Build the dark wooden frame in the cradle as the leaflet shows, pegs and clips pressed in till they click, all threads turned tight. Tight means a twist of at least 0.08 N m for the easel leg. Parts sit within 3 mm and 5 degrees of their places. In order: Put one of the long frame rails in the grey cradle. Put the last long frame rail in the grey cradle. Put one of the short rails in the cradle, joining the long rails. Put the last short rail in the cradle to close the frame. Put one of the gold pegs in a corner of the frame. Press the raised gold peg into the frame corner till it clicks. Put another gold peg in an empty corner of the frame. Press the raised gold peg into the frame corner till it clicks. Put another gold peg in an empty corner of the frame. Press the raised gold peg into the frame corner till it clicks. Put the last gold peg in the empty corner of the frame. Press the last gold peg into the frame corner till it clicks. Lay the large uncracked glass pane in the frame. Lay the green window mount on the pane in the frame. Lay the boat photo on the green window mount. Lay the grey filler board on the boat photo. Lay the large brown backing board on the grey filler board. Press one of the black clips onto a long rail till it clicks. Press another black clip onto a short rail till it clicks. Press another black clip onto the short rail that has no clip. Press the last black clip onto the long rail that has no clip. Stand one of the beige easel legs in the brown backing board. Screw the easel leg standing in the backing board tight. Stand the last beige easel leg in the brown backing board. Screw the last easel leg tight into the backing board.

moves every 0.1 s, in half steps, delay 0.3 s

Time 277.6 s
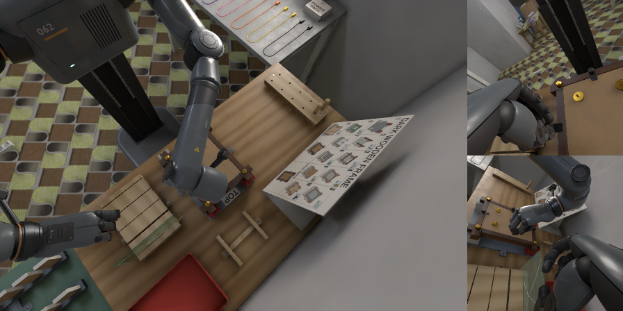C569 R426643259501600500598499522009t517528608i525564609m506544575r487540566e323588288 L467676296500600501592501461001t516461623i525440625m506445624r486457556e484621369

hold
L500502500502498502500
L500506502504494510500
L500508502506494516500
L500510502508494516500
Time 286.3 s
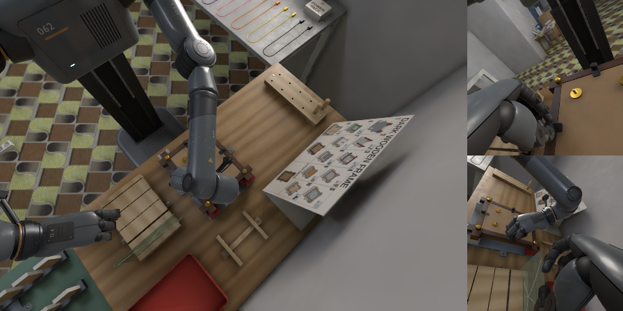C569 R427643259501600500598499522009t517528608i525564609m506544575r487540566e323588288 L467684297486599506594515470002t517461623i525441624m506445624r486457556e478625366

hold
Lt504476490i499518492m500507497r500500501
Lt506465482i498523489m500513494
Lt507464481i498524488m500513493
Lm500513493
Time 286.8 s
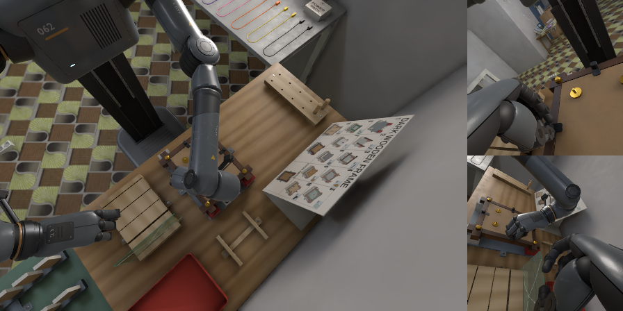C569 R427643259501600500598499522009t517528608i525564609m506544575r487540566e323588288 L467684297485599504594515470001t517461623i525441624m506445624r486457556e481625368

Lr500500499
Li498525488
hold
hold
L500504500500502500500
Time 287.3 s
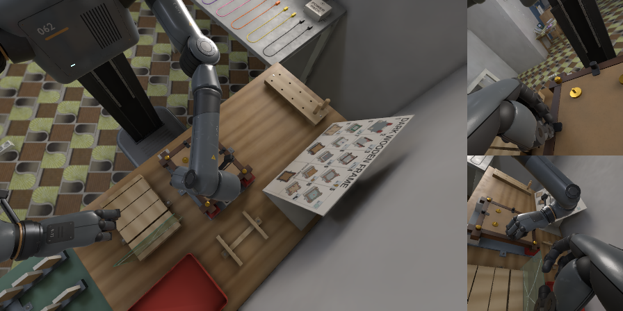C569 R427643259501600500598499522009t517528608i525564609m506544575r487540566e323588288 L467684297485599504594515470000t516460623i525441624m506447623r486457556e481625368

L500504500500504500500
L500508500500504500500
L500512500
L500518500
L500522500
L500526500t507464478i498521491m500516490
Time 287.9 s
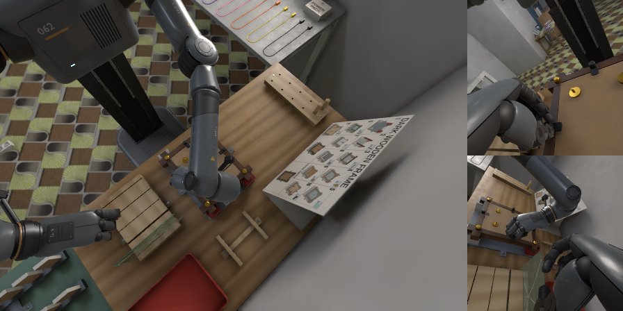C569 R427643259501600500598499522009t517528608i525564609m506544575r487540566e323588288 L467684297485599504593516468000t516459623i525441624m506447623r486458556e480624367

L500530500
L498532500
L500502498
Lt507467481m500512493
hold
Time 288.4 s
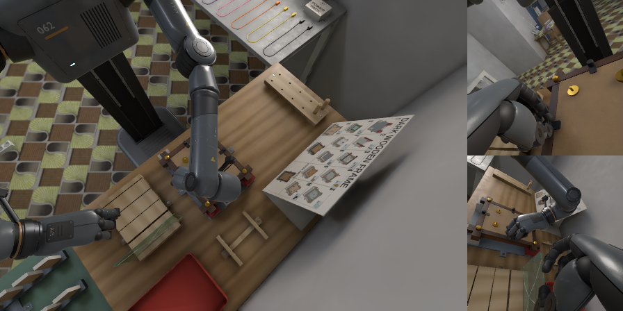C569 R427643260501600500597499522009t517528608i525564609m506544575r487540566e323588288 L468685297485599504593515468000t516456621i525439625m506450622r486458556e478624366

Li498525489m500508495
hold
hold
L496502498498498500500t504476488i499518494m500506497
L496500498498496500500t501493497i500505498m500502499
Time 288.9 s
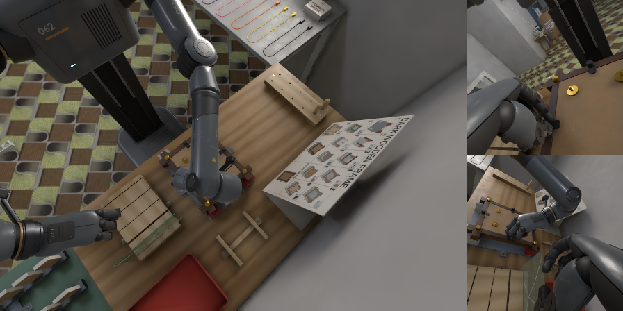C569 R427643259501600500597499522009t517528608i525564609m506544575r487540566e323588288 L468685297485599505593516468000t517455621i525438625m506454619r486458556e479624366

L496500498500498500500t500501500i500499500m500499500
L496498496500502500500t500501500i500499500m500498500
L496494496t499501500i500499500m500497500
L498488498500502500500t499502499i500498499m500497500
L498478498t499507500i500496499m500491502r500501502
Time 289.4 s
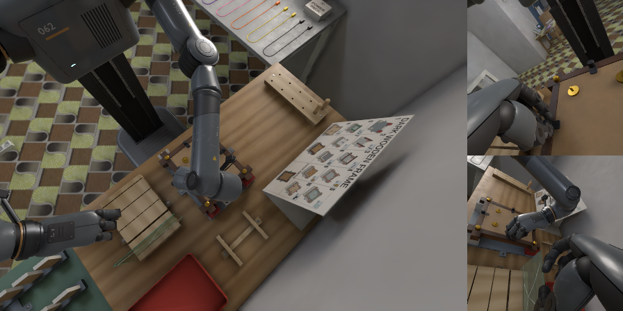C569 R427643259501600500598499522009t517528608i525564609m506544575r487540566e323588288 L468684297485599504594516469000t517457622i525436626m506454619r486458556e480625367

L500470500t499513501i501491499m500484504r500501505e512486504
L502480502t499514502i501494500m500484504r500500506e512488508
Li500499500m500488503r500501505e504494502
Lt500505501i500504500r500501505
L500500500m500497501r500501504
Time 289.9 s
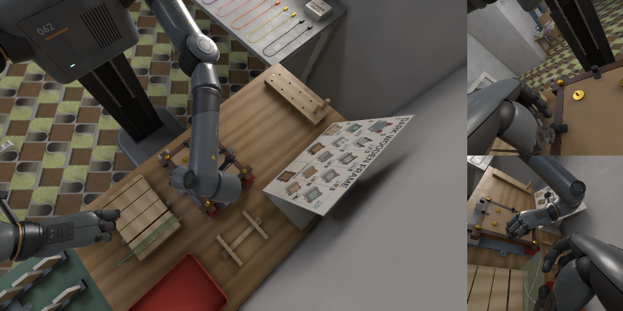C569 R426643259501600500598499522009t517528608i525564609m506544575r487540566e323588288 L467679296485599504593515468015t517467622i526429625m506441622r487459559e480623367

L500496500t500504501i500500499m500497501r500501503
L502476502500498500500t500508500i501493500m500492500
L508458506500494500500t500509500i501491500m500491500r500500501
L538462524500476498500
L570476544500456498500
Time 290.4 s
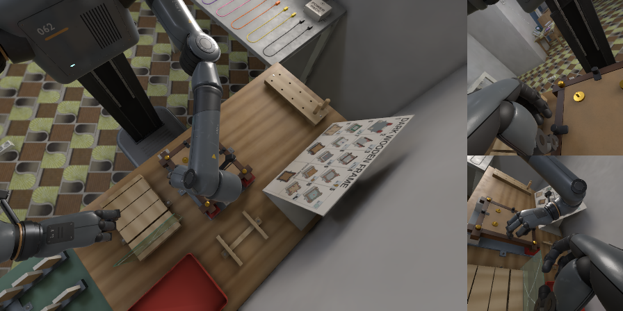C569 R427643259501600500598499522009t517528608i525564609m506544575r487540566e323588288 L468679296485599505593516468027t517475624i526431624m506432625r487460566e481622367

L588488558500446500500e588516614
L592494560500444500500
L592496560500444498500
L588496558500446498500
L586496556502444498500
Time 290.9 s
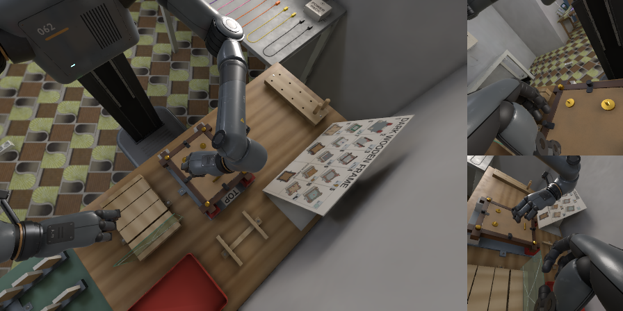C569 R427643259501600500597499522009t517528608i525564609m506544575r487540566e323588288 L483671306487599500599513501043t516483624i526423625m506423625r487460567e497624385

L590496556502444498500e524490600
L592496558502444498500e518482594
L590496558502444498500e512482586
L588496558502446498500e504484584
L590496558502446498500e500478578
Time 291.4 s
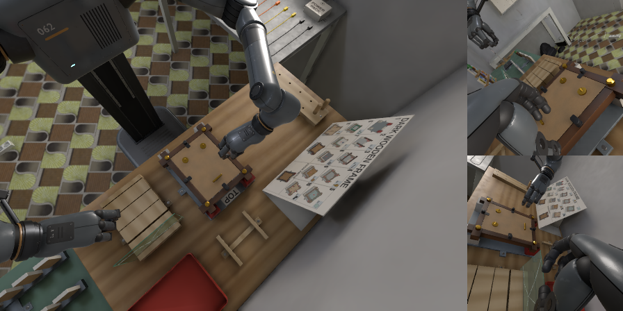C569 R427643259501600500598499522009t517528608i525564609m506544575r487540566e323588288 L508670322491599495585510552044t517483624i526423625m506423625r487460567e509624414

L590496556504444498500
L590496558504444498500
L590496558504444498500
L590496556504444498500
L590496556502444498500
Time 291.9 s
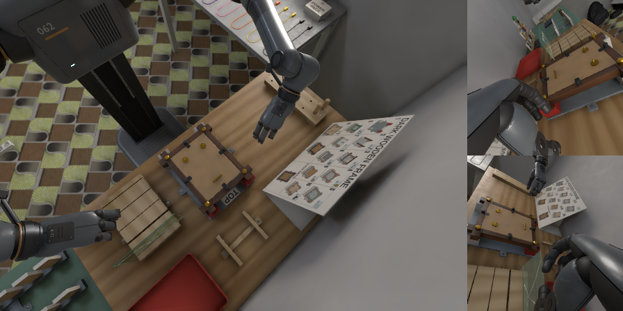C569 R427643259501600500598499522009t517528608i525564609m506544575r487540566e323588288 L532669338495600495547507588044t517483624i526423625m506423625r487460567e509618436

L590496558502444500500e492470536
L588496558504446500500
L590494556504446498500
L590496556504444500500
L588498556504444500500
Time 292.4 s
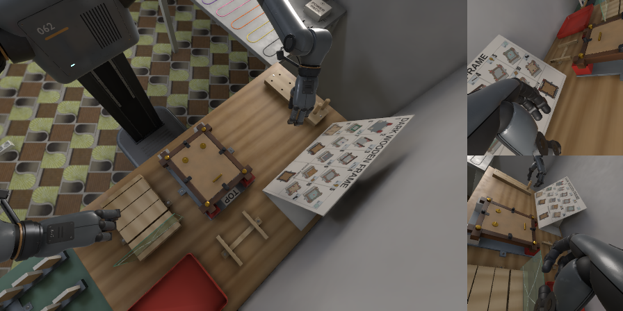C569 R427643259501600500598499522009t517528608i525564609m506544575r487540566e323588288 L557668354498600497496503600044t517483624i526423625m506423625r487460567e507612449

L588502556504444500500
L584510554504448500500
L564532540502460500500
L538552522502476500500
L516554510502490500500
